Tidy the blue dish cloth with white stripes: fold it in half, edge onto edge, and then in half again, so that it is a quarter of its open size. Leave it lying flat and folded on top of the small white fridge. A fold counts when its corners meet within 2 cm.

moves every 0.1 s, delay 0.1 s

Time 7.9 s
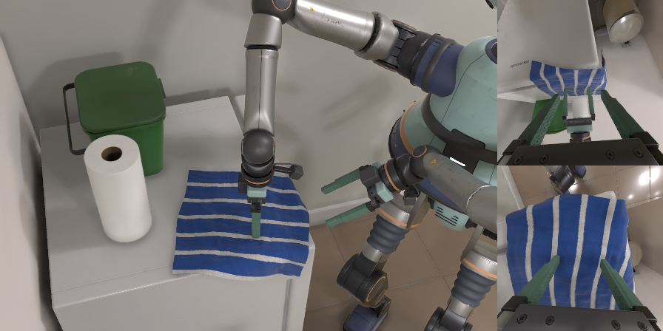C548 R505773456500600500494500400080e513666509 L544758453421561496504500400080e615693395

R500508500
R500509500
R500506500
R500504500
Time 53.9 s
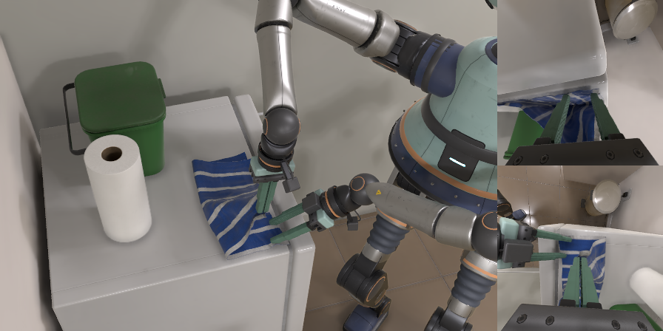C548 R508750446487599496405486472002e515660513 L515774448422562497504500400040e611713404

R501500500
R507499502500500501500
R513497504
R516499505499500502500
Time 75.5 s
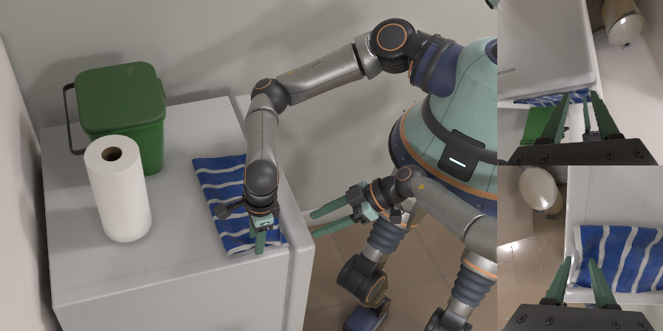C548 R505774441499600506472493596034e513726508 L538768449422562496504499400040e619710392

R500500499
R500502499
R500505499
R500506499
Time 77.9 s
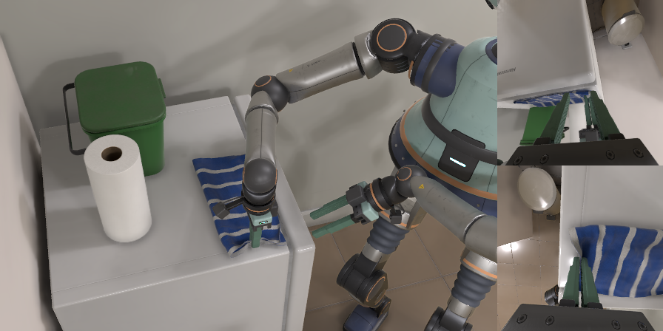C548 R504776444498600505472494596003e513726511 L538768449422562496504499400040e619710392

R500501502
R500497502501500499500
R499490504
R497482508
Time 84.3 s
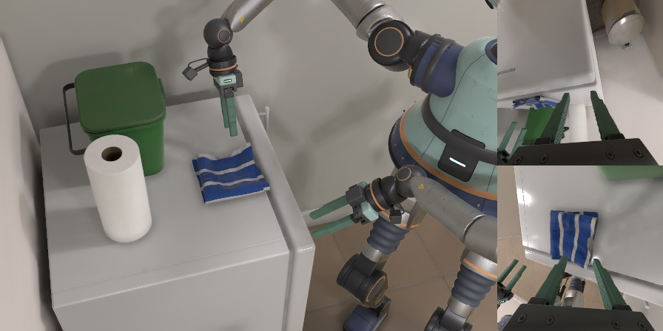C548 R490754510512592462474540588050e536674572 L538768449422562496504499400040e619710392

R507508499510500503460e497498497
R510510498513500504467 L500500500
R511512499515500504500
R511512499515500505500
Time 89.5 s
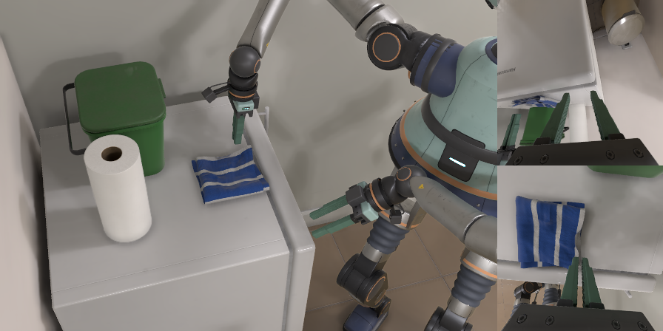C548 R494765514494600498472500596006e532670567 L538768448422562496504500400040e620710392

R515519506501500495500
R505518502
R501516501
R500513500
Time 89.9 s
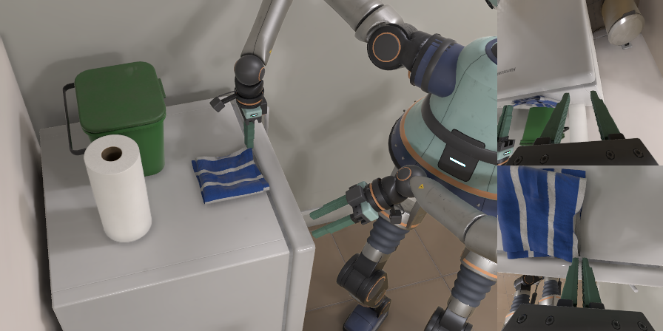C548 R500772516500600499472501596006e531672567 L538768448422562496504500400040e620710392

R500507500
hold
hold
R500501500
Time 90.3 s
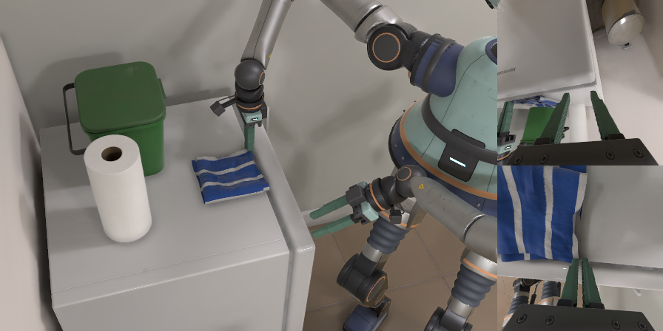C548 R500775516500600499472500596006e530674566 L538768448422562496504500400040e620710392

hold
R500499500
R500492500
R500483501500500500540
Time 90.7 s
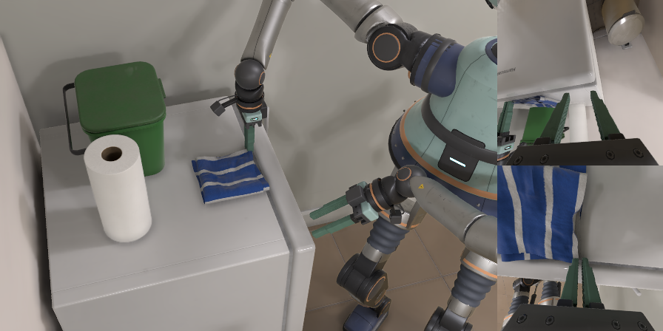C548 R500775516500600499472500596006e530674566 L538768448422562496504500400040e620710392

R503474503501500499540
R505469506501500500540
R506473507500500500500
R506481506
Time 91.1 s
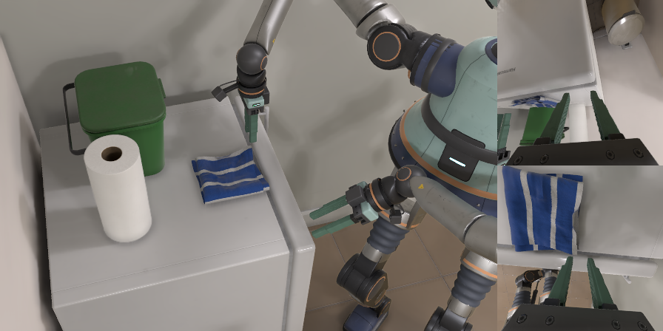C548 R502763518500600500472500596032e535667568 L538768448422562496504500400040e620710392

R503490503
hold
hold
hold
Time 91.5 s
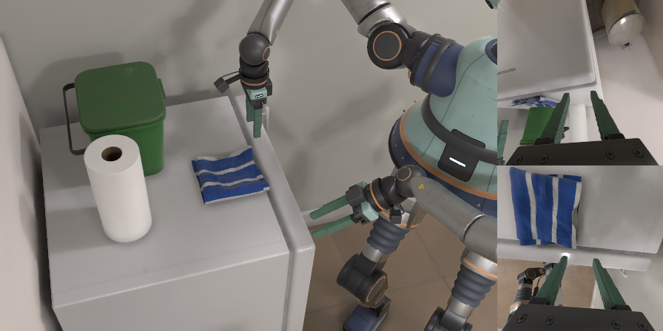C548 R503759519500600500472500596050e539664569 L538768448422562496504500400040e620710392

R494502495501500500460
R488503488502500501460
R481506480503500501465
R475508474504500501500
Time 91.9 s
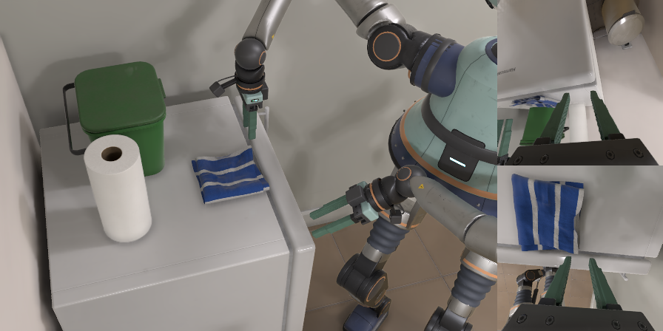C548 R499760515500600502472498596030e535666568 L538768448422562496504499400040e620710392

R471510471504500502500
R472512472504500502500
R480515479
R490518488501500501500
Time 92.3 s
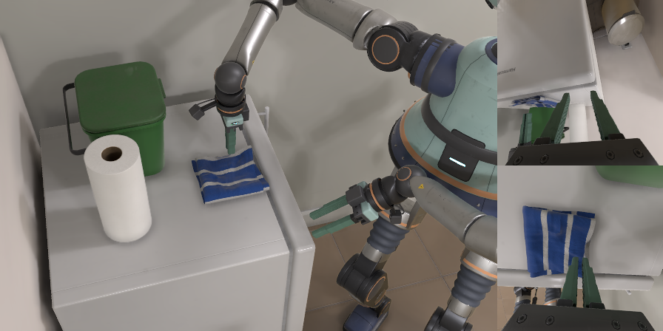C548 R488765503499600508472492596007e522687561 L538768448422562496504499400040e620710392

R496518494
R498515498
R500514500
R501512500
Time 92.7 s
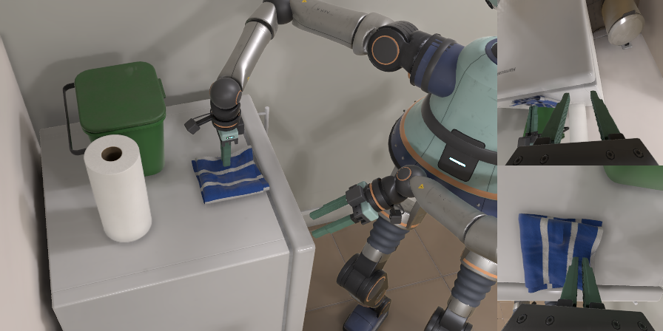C548 R486772501498600508472492596007e519698558 L538768448422562496504500400040e620710392

R500507500
R500502500500500500507
R500500501
R499500502500500500515
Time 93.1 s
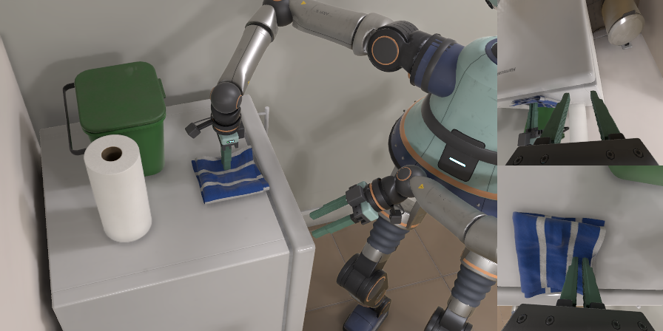C548 R486775501498600508472491596012e519699558 L538768448422562496504500400040e620710392

R499500503499500500500
R499500504498500500507
R499500505497500499500
R500501504497500498500
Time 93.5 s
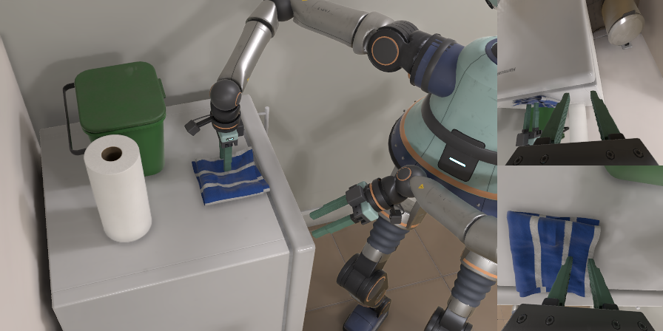C548 R486775503498600506472493596029e520696559 L538768448422562496504500400040e620710392

R500502503496500498500
R499502502495500499500
R500501502496500499500
R500501501497500499500
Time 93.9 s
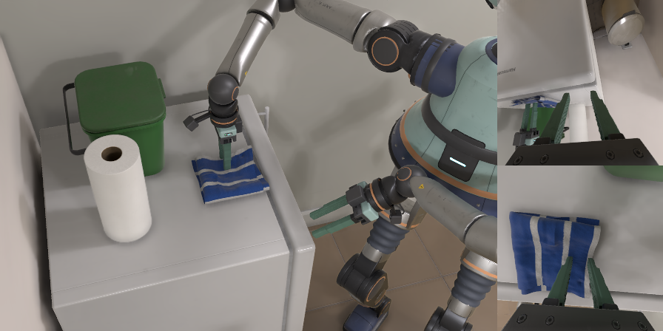C548 R486775504500600500472500596029e521691560 L538768448422562496504500400040e620710392

R500501500498500499500
hold
hold
R500501500
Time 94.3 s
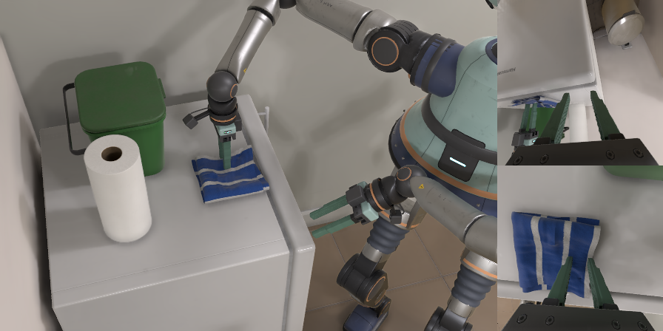C548 R486775504501600497472503596029e521688561 L538768448422562496504500400040e620710392

R500494501501500500500
R501486502501500500521
R506480505501500501500
R513477509502500501500
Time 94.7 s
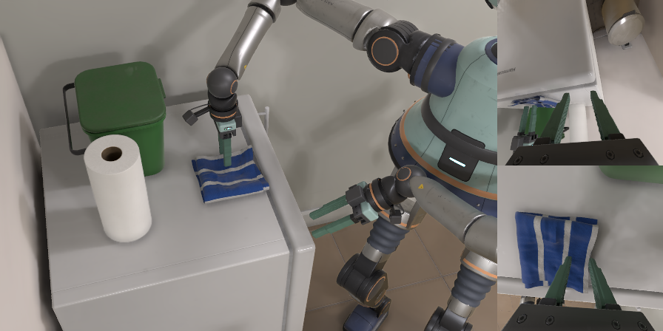C548 R486772504501600498472502596033e522687561 L538768448422562496504500400040e620710392

R520477515
R524479518500500499500e522463510
R521484516
R514490511
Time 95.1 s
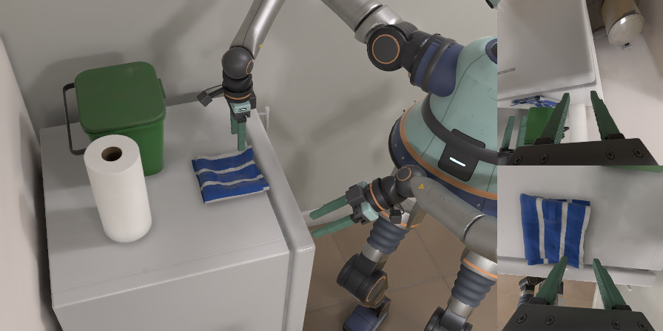C548 R495761511500600499472501596050e529671564 L538768448422562496504500400040e620710392

R507495505
hold
hold
hold
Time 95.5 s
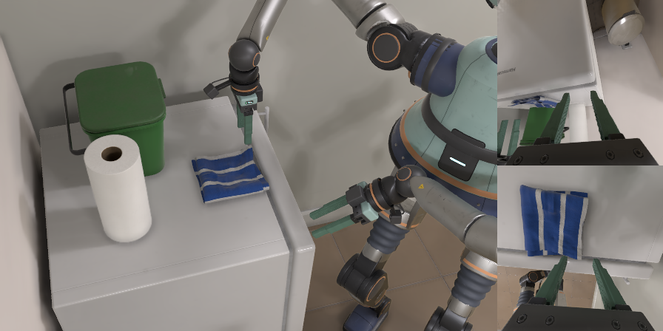C548 R497759513500600499472501596050e533667566 L538768448422562496504500400040e620710392

R500502500500497500460
R500503499500492500460
R501505498500487500460
R501506498500485500500
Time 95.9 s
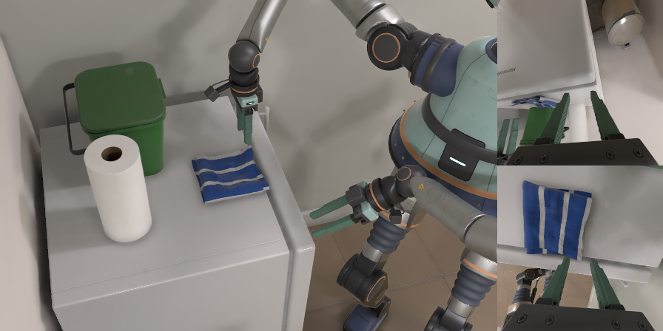C548 R497760513500600499464501593035e532667566 L538768448422562496504500400040e620710392

R502507498500483500500
R502507498500482500500
R501507498500482500500
R501507498500483500500
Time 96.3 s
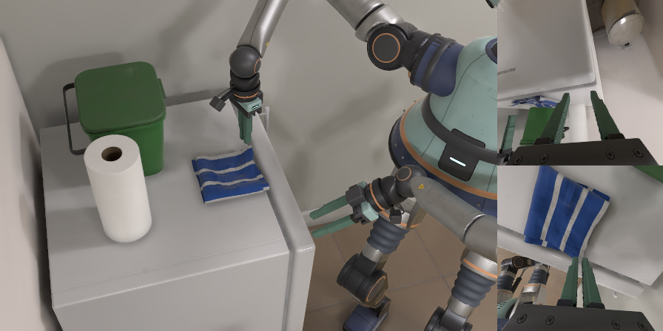C548 R498763512501600500444500583007e531669565 L538768448422562496504500400040e620710392

R501511498500484500500
R501516498500488500500
R501518498499494501500
R501518499
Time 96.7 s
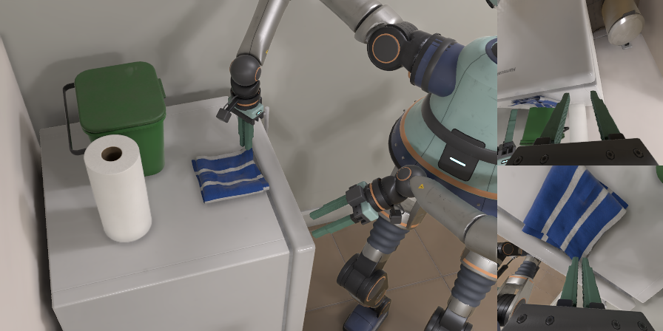C548 R498769511501600500426500567007e529673565 L538768448422562496504500400040e620710392

R500516500500499500500
R500513500
R500508500
hold
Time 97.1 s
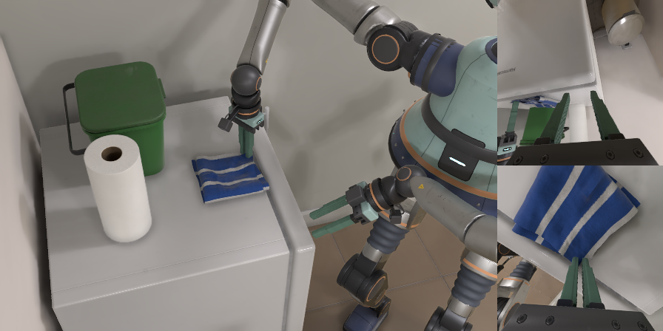C548 R498775511500600500425500566007e526676564 L538768448422562496504500400040e620710392

hold
hold
hold
hold
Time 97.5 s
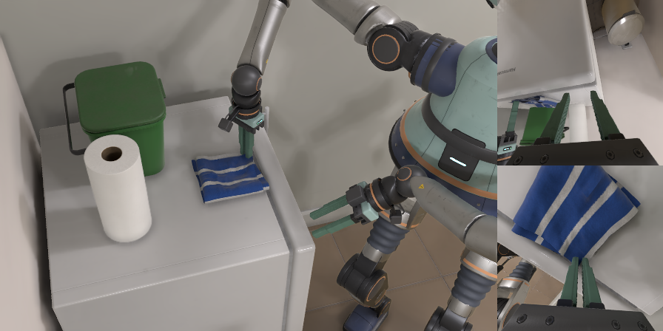C548 R498775511500600500425500566007e526676564 L538768448422562496504500400040e620710392

hold
R500494500
R500486501500502500540
R501481502500505500540
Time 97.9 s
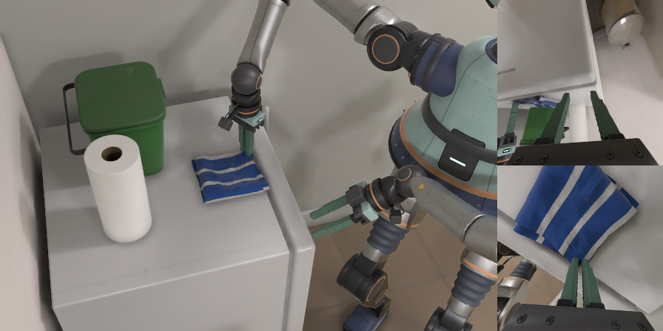C548 R498773511500600500425500566007e527676564 L538768448422562496504500400040e620710392

R502479503500509500540
R503479504500512500532
R503481506500514499500
R503485505500512499500
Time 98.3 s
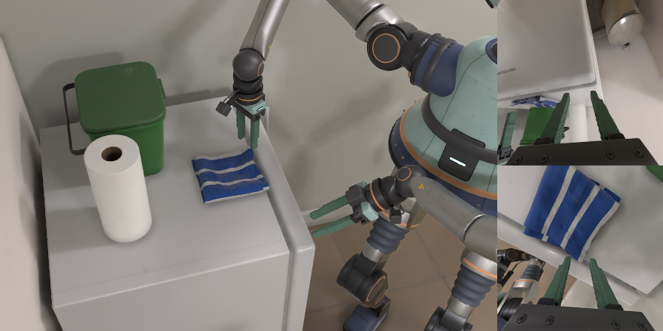C548 R499765512500600500434500575036e531669565 L538768448422562496504500400040e620710392

R502490503500509500500
R501495502
hold
hold
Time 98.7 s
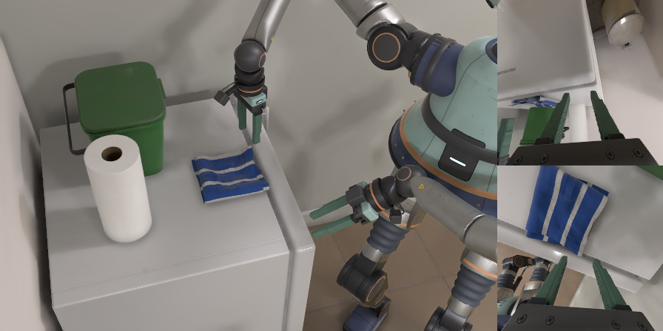C548 R500760514500600499445501583050e534665566 L538768448422562496504500400040e620710392

hold
R499501499501506500474
R499502499501512500500
R498503499500519500500
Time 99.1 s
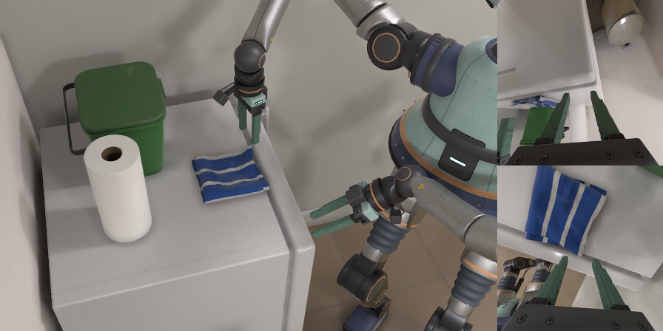C548 R500761514500600500450500586043e534666566 L538768448422562496504500400040e620710392

R498504498500525500500
R498504497500529500500
R498505497500530500500
R498505498500530500500
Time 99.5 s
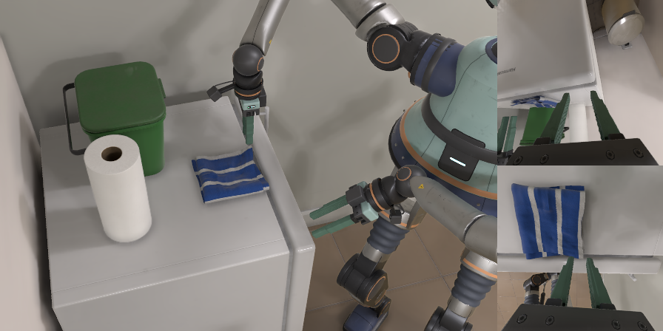C548 R499762513500600500486500599024e532666565 L538768448422562496504500400040e620710392

R498504498500530500500
R497504498500531500500
R497505497500531500500
R498505498500531499500
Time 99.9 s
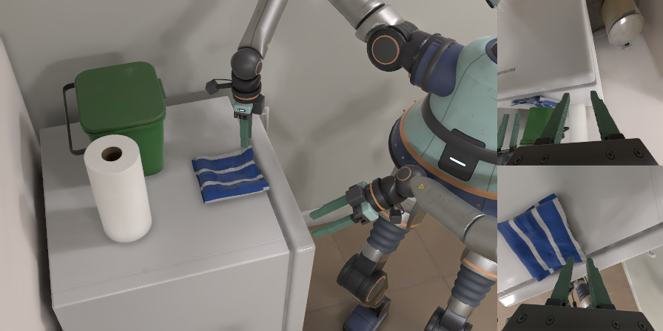C548 R498764512500600500531500595024e530667563 L538768448422562496504500400040e620710392

R498505498500529499500
R499510498500522500500
R499515498500514500500
R500516500500507500500
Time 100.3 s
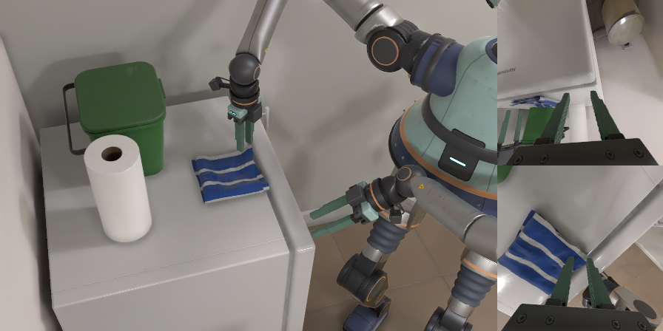C548 R498768511500600500564500577024e528668562 L538768448422562496504500400040e620710392

R500515500
R501514500
R500512500
R500506500
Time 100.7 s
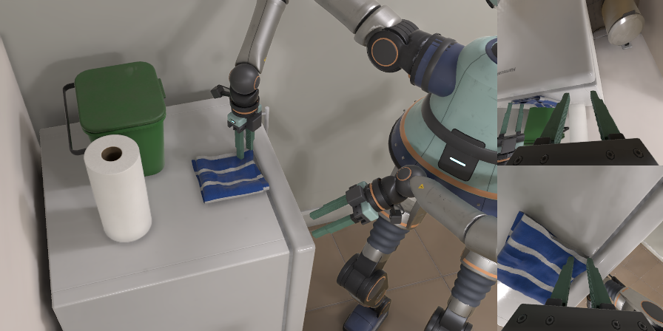C548 R498775511500600500567500575024e526672561 L538768448422562496504500400040e620710392

R500502500500500500494
hold
R500502499500500499490
R499502499500500500495
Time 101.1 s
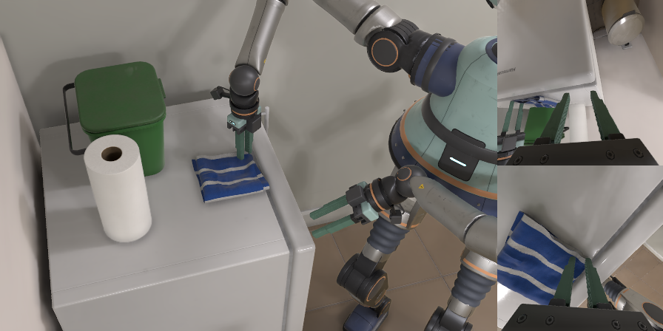C548 R497775511500600500567500575014e525673561 L538768448422562496504500400040e620710392

R499502499500500500504
R499502499
R499502499
hold
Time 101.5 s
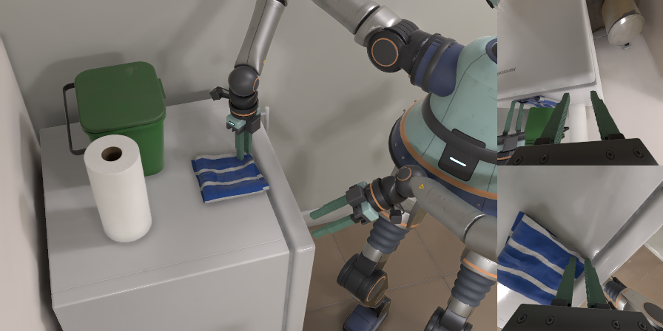C548 R497775510500600500567500574016e525674561 L538768448422562496504500400040e620710392

hold
hold
R500495500
R500488500501499500535
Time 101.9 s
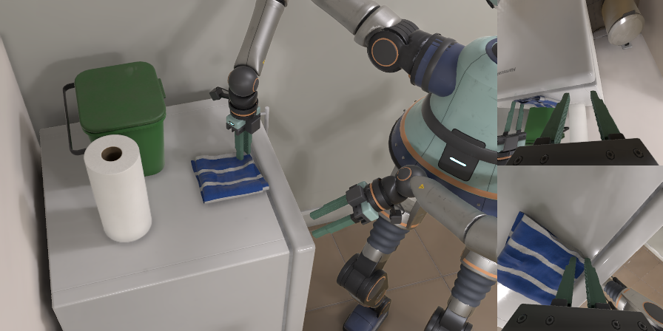C548 R497775510500600500567500574016e525674561 L538768448422562496504500400040e620710392

R501482501501496500500
R504480503500493500500
R507479505500490500500e513485506
R508479506500488500500
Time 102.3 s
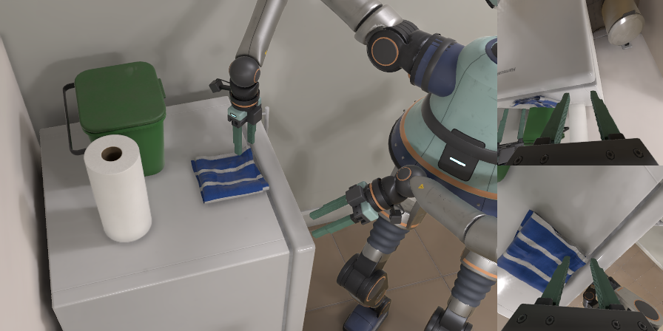C548 R497768511500600500563500578040e528669562 L538768448422562496504500400040e620710392

R507484505500489500500
R505489503500493500500
R502495502500496499500
hold
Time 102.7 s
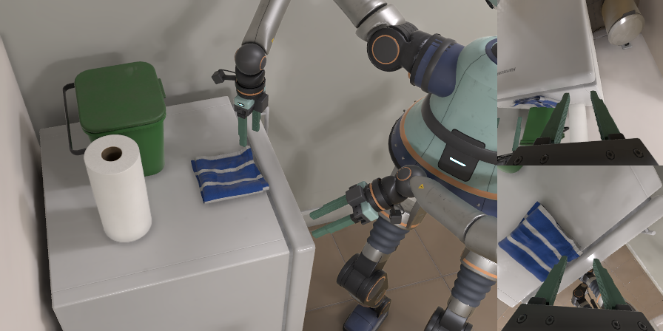C548 R501761513500600500550500587051e533664564 L538768448422562496504499400040e620710392

R500500500
hold
hold
hold
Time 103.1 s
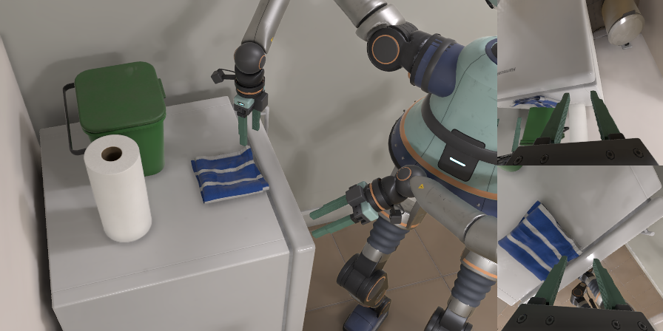C548 R501761513501600500549500587051e533664564 L538768448422562496504499400040e620710392

R497503498501503500460
R494506495502507500460
R490509492503510499464
R487512489503512498500
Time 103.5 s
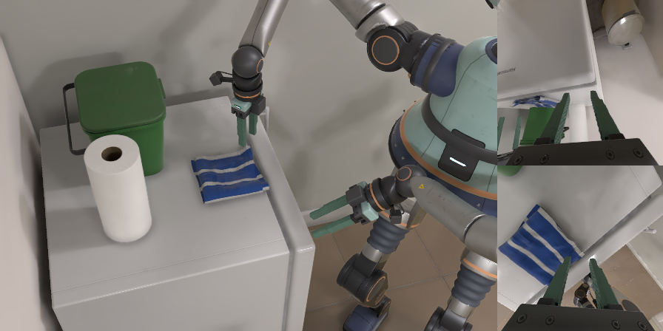C548 R499762511501600502555498584032e531666563 L538768448422562496504500400040e620710392

R489517491502511498500
R493520494502508499500
R496518497501504500500
R499515499
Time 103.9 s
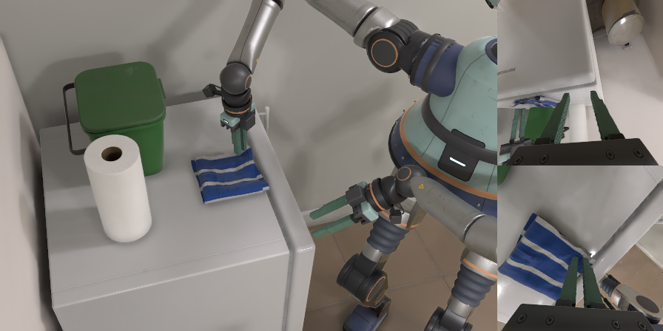C548 R495770508504600505566493575009e524677561 L538768448422562496504499400040e620710392

R500514500
R500512499
R500507500
R500502500500500500507
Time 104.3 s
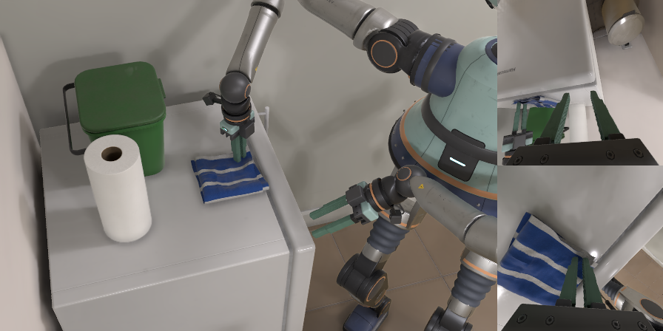C548 R495775508504600505566494575009e522682560 L538768448422562496504500400040e620710392

R501502501
R502502501499500501509
R503502502
R503502503498500501507
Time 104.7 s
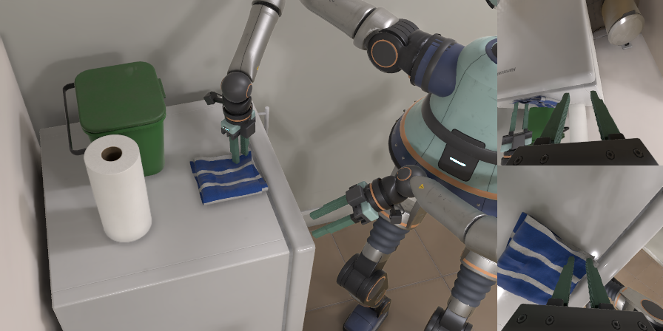C548 R495775508503600504566495575022e522681560 L538768448422562496504499400040e620710392

R503502504
R503502503499500500508
R504502503499500500500
R503502503499500501500
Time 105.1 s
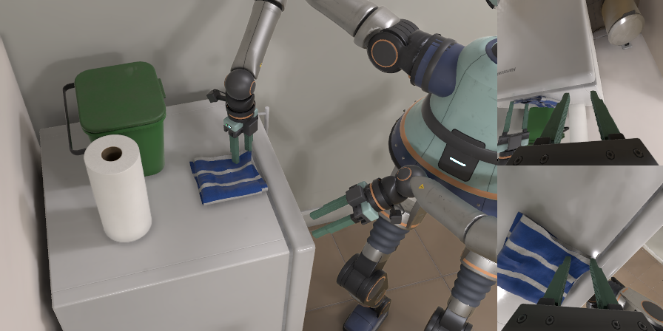C548 R496775509502600503567497574036e523677560 L538768448422562496504500400040e620710392

R503502503
R503501503500500500497
R502495502499500500496
R502487502499499500516
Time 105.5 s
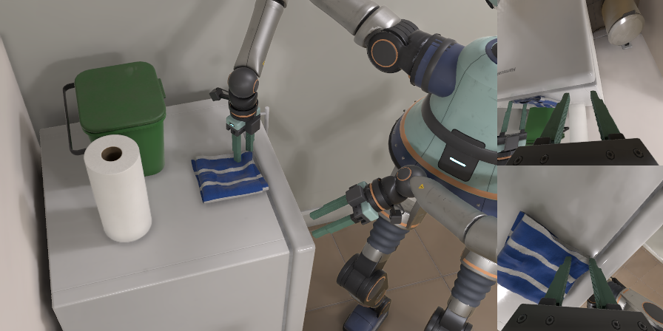C548 R497775510500600501567499574033e524674561 L538768448422562496504500400040e620710392

R503480502500496500500
R505478502500494500500
R507478504500490500500
R509480505500488500500
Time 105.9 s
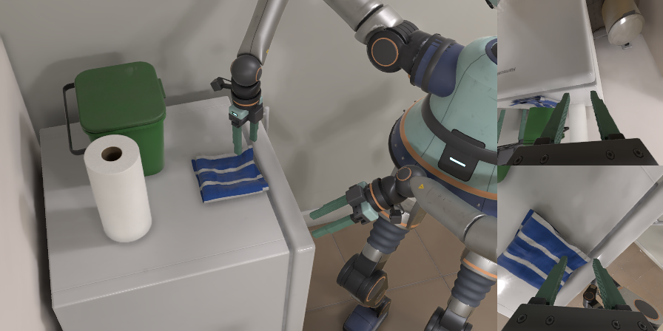C548 R498768511500600500563500578050e528668561 L538768448422562496504500400040e620710392

R508485504500490500500
R505489503500493500500
R503495502500496499500
hold
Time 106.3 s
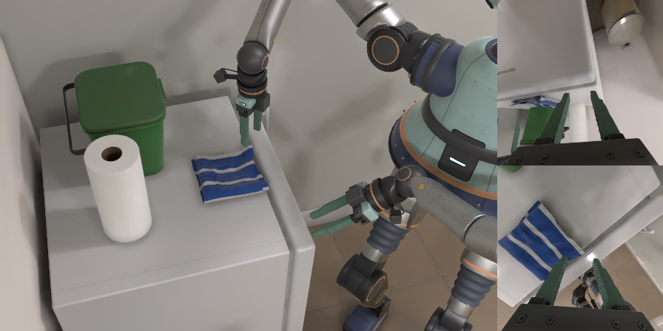C548 R501760513499600500550500587050e533662563 L538768448422562496504500400040e620710392

R500500500500500500500
hold
R499501500500501500476
R498502499500507500500
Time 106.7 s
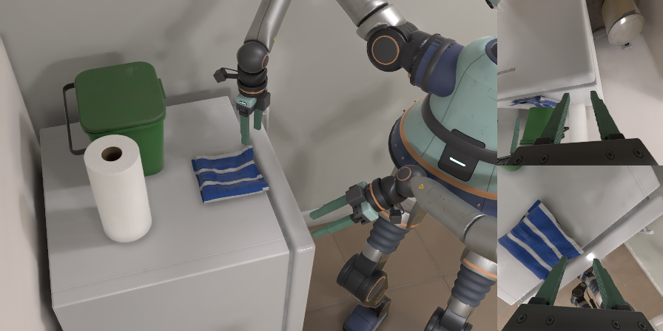C548 R502760513500600500550500587050e534661563 L538768448422562496504500400040e620710392

R496504499500514500500
R493506498500522500500
R492508497500529500500
R491509497500533500500
